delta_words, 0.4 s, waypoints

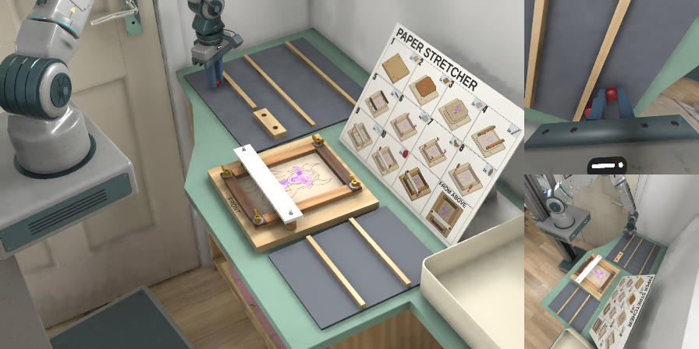R -190 1041 1624, 0 100 0, -54 0 -84, 18. Base. Camera 1065, -4 64 76, 100 7 0

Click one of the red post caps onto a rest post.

R right 5 up 53 near 16 ccw 1 close 18 B500500500
